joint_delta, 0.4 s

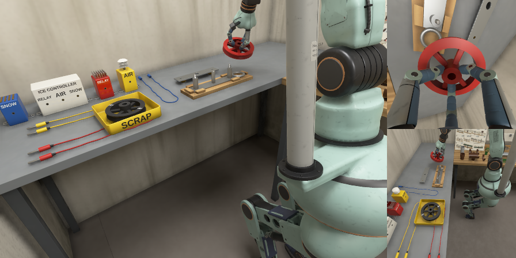R joints 7 4 107 2 35 -1, 505 -57 949, 38 -4 -92, 92 -11 38, 32, tips 0 -24 146, 21 12 146, -21 12 147. Torso joints 135. Base. Camera -373 559 1180, 78 -32 -53, -42 -90 -8

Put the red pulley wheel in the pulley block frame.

R381517445463663550485t500527486i469482479m532480478 B500500500
